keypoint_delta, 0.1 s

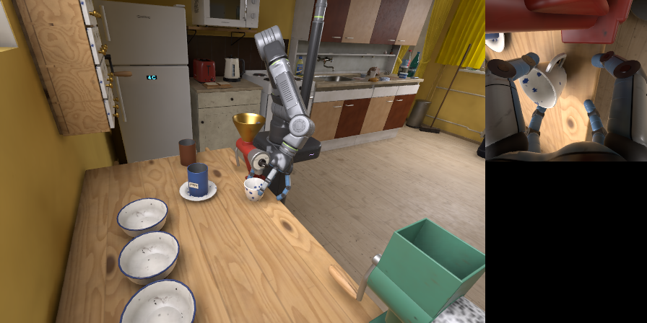R 107 497 699, -43 88 -18, 85 33 -41, 109, tips 0 -64 146, 61 0 146, 0 61 147, -62 0 146. Camera 532, 2 49 87, 100 -5 0

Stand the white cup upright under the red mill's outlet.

R500500500496499502504501498t500499500i503500500m500503500r497500500
